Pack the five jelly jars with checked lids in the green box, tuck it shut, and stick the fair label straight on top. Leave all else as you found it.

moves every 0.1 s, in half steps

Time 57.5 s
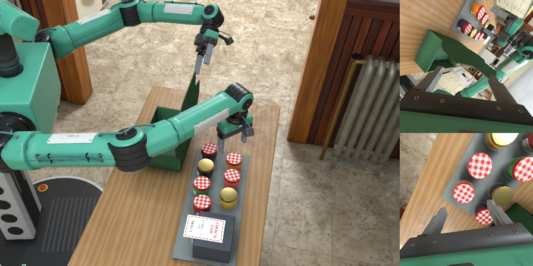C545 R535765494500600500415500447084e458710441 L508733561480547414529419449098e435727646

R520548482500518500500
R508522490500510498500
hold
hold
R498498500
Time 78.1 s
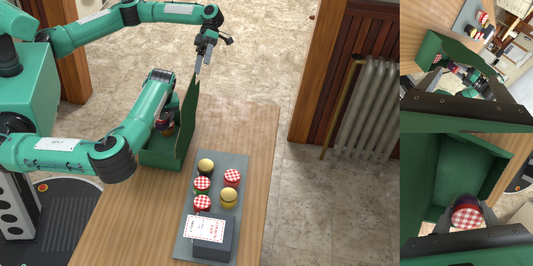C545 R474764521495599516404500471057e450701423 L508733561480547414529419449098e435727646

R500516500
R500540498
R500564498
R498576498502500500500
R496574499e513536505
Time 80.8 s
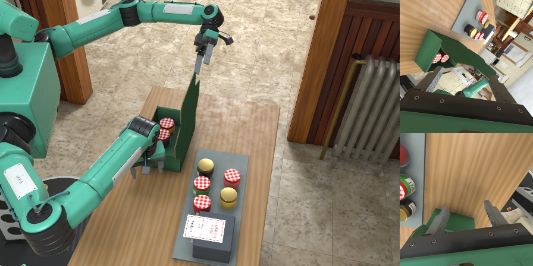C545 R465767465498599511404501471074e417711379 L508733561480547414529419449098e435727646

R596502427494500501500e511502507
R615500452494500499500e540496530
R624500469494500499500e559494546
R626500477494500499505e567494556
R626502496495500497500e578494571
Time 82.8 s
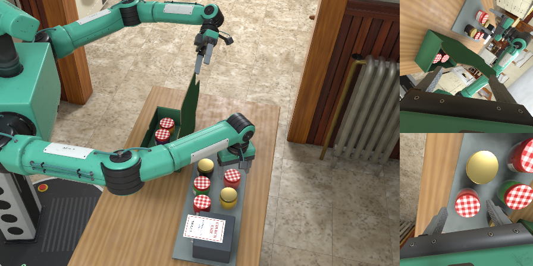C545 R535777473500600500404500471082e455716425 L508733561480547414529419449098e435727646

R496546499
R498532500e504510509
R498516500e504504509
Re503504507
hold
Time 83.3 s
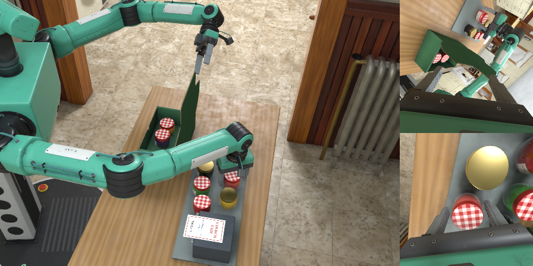C545 R535786472500600500404500471074e455719425 L508733561480547414529419449098e435727646

R498498500500500500466
hold
hold
hold
hold
hold
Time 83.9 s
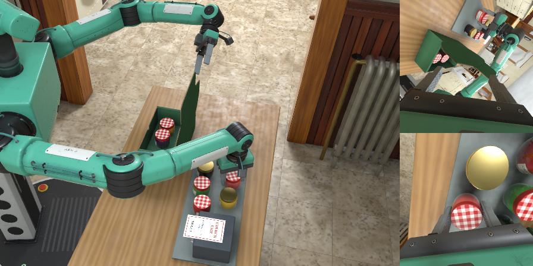C545 R535786472500600500404500471057e455719425 L508733561480547414529419449098e435727646

R498474500
R496444499
R495408497
R487392487
R461414456500498498500
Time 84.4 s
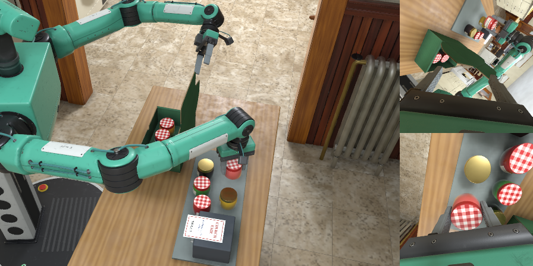C545 R533767471500600500404500471057e453712424 L508733561480547414529419449098e435727646

R432452427500496500500
R414480409500496500500
R407492413500494500500
R395498431500494502500e427498404
R381500453500496502500e427498416
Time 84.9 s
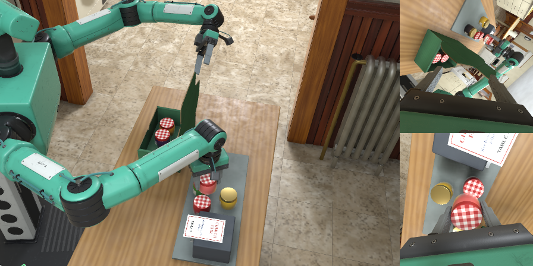C545 R513764452501600500406501467057e436708397 L508733561480547414529419449098e435727646

R373498480500496502500e430504427
R370500502500494502500e438506441
R373498518500494502500e449504456
R374500531500494502500e457500466
R380498549
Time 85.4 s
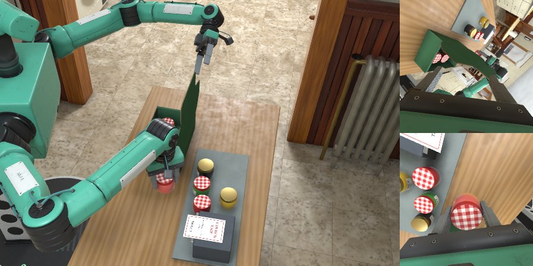C545 R477764454501600500407501462057e419708382 L508733561480547414529419449098e435727646

R394500568500496502500
R427498594500494500500
R461500616502494500500e565468566
R494500628502494502500e583464588
R514498628e588470602
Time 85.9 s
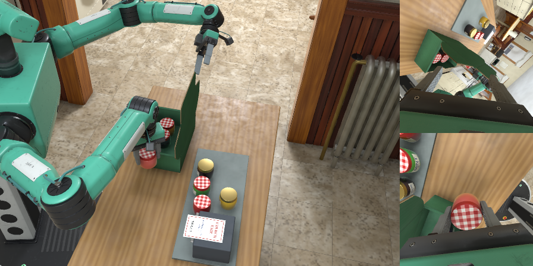C545 R465764480500600499409500458057e429702392 L508733561480547414529419449098e435727646

R523498626502496500500e582478609
R522498620502494498500e572484608
R517500596e553490590
R512498566
R505498534500498500500
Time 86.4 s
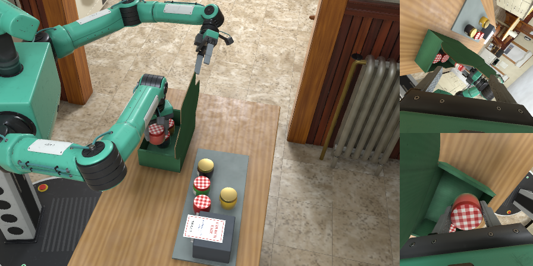C545 R470764505500600500411500455057e444697415 L508733561480547414529419449098e435727646

hold
hold
hold
hold
R498518500
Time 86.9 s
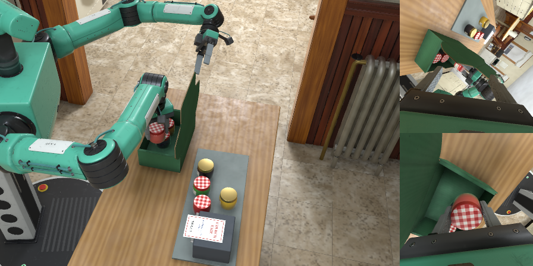C545 R471764505500600500411500455057e445697417 L508733561480547414529419449098e435727646

R500542498
R500566498
R498578500502502500500
R498574500e515534507
R498560498
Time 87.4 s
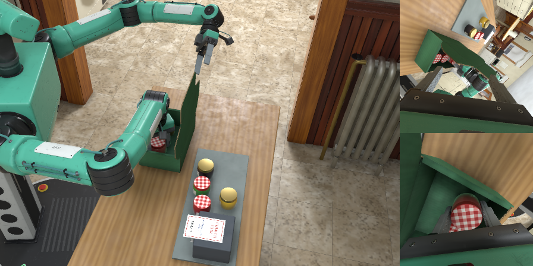C545 R471781505500600500410500455057e449705417 L508733561480547414529419449098e435727646

R496540499
R496528499500498500510
R498512500500498500509
hold
R498498500
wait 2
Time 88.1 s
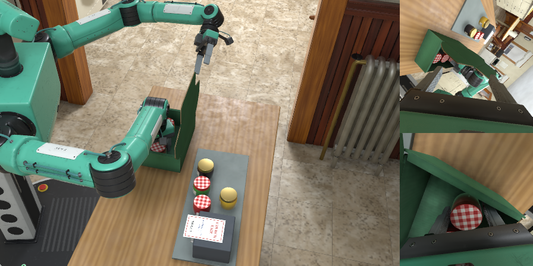C545 R471788505500600500411500455066e450709418 L508733561480547414529419449098e435727646

R498474500
R498446498
R498414491
R495400476
R492424437e457472443
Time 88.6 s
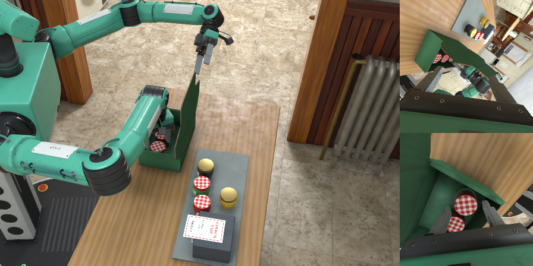C545 R471772503500600500411500455066e446702415 L508733561480547414529419449098e435727646

R489464395e442494413
R488492372e433516399
R488498370500502500505e426526399
R488500372e421530404
R494498374498500500503e421534414
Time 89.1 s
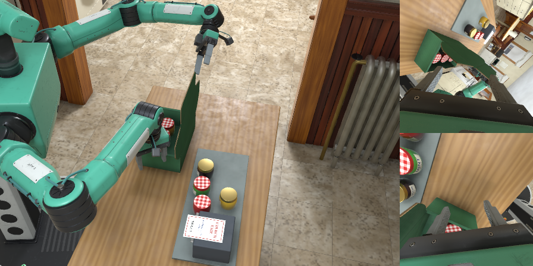C545 R468768473500600501411500455071e427705389 L508733561480547414529419449098e435727646

R512498376e428534430
R535500383498500500504e444530450
R569500405498502500500e480518481
R596498427496506499503e515506507
R615500452487518495500e547490535
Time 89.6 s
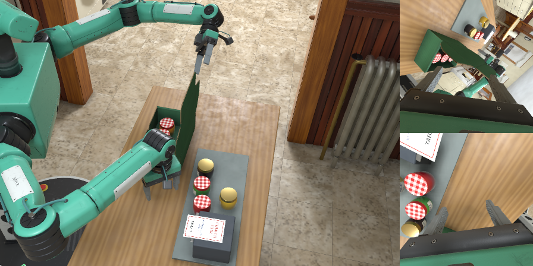C545 R481768445500600500410500457081e416711378 L508733561480547414529419449098e435727646

R623500472479532491503e571480559
R617502508476540490500e592474584
R603508544475542492500e601476605
R570514581475540494500e599478617
R535516600477538495500
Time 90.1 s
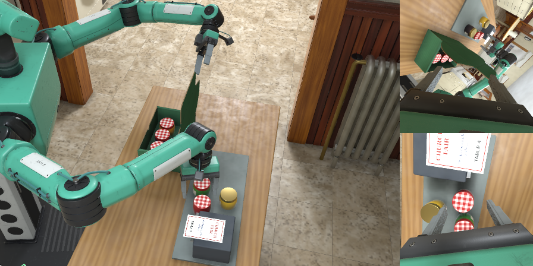C545 R508770449501598480401499489084e437706399 L508733561480547414529419449098e435727646

R510512592480530496500
R500508566486522499500
R498504534
R498500510498504500500
R498498500
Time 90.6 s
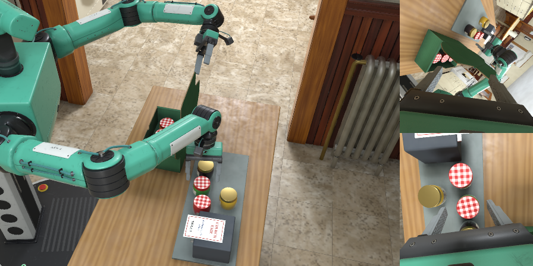C545 R509772463498595469400500506084e447704414 L508733561480547414529419449098e435727646

hold
R498502502
R498514500
R499530496
R499546496
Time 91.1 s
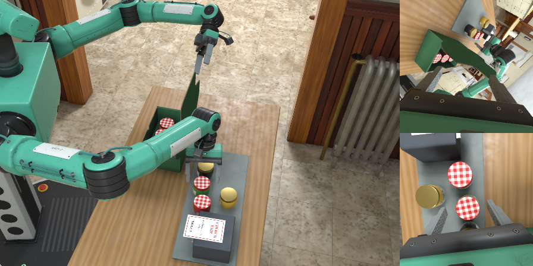C545 R509775463498595469400500506084e447706414 L508733561480547414529419449098e435727646

R498552498500498498490
R498546500
R498532498
R496516499
hold
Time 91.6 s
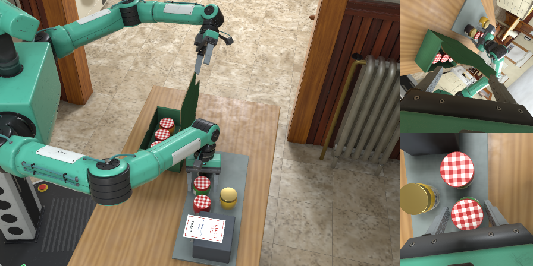C545 R509786463499595469400500505074e448711414 L508733561480547414529419449098e435727646

R498498500
R498498500500500500467
hold
hold
hold
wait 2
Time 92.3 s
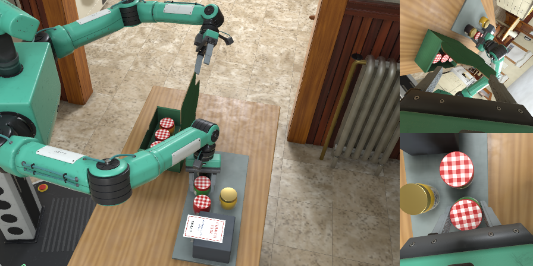C545 R509786463499595469400500505057e448711414 L508733561480547414529419449098e435727646

R498476500e499486506
R498450500
R498416500
R496394499
R492380498
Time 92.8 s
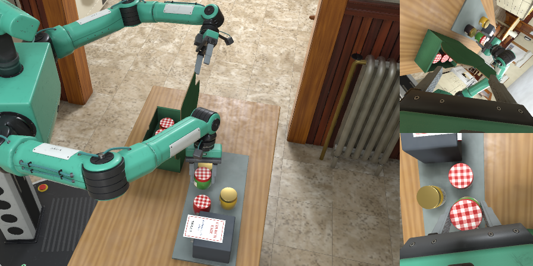C545 R509771463499595469400500505057e446703413 L508733561480547414529419449098e435727646

R486378499
R482380500e480448506
R475380501e480448508
R465384502e471434512
R450392505500498500500e462432506
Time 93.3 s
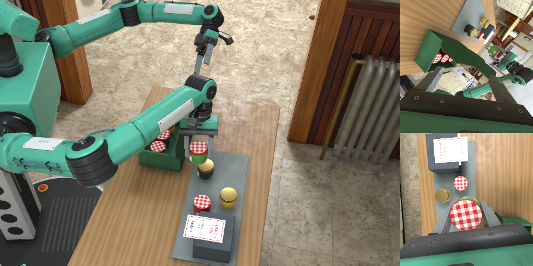C545 R504740463499595469400500505057e439689413 L508733561480547414529419449098e435727646

R428412512500482500500e455442490
R407438520500462500500e447448480
R399472530500452500500e450462476
R400500545500448502500e469482481
R427532568500448502500e503498505
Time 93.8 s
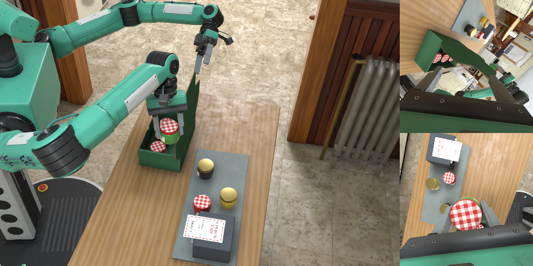C545 R481727470509595471404501473057e426676408 L507733561480547414529419449098e435727646

R464550588500448502500e532506532
R498562600500448502500e551514555
R518564602500448500500e558522562
R529566601500448500500e561530565
R531564599502446500500e564546564
